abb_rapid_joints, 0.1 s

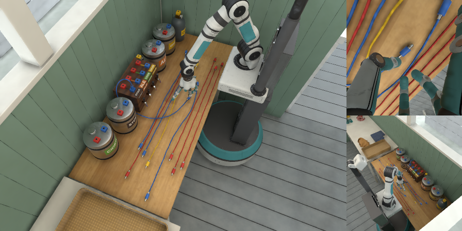R joints -39 21 132 0 32 -122, 339 227 93, -7 -6 -100, -95 32 4, 29, tips 0 -23 146, 112 -36 130, 13 18 146, -13 18 146, -113 -36 129. Torso joints 667. Base. Camera 62 1152 1395, 20 -47 -86, -92 -38 0
MoveAbsJ [-39.1,21.4,132.1,-0.4,31.6,-121.8], vmax, fine, tool0;
g_MoveTo 28.7;
Set_thumb [0.0,-22.6,146.3];
Set_index [111.8,-36.4,129.9];
Set_middle [13.1,18.0,146.1];
Set_ring [-13.2,17.8,146.1];
Set_little [-112.8,-36.3,129.1];
Set_torso [666.8];
Set_base [0.0,0.0,0.0];

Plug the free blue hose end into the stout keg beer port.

MoveAbsJ [-40.5,26.3,132.5,-5.7,26.2,-120.4], vmax, fine, tool0;
g_MoveTo 29.6;
Set_thumb [0.0,-23.0,146.2];
Set_index [113.0,-37.1,129.5];
Set_middle [13.4,18.6,146.3];
Set_ring [-13.6,18.3,146.3];
Set_little [-113.2,-36.4,128.7];
Set_base [0.0,-0.1,0.0];
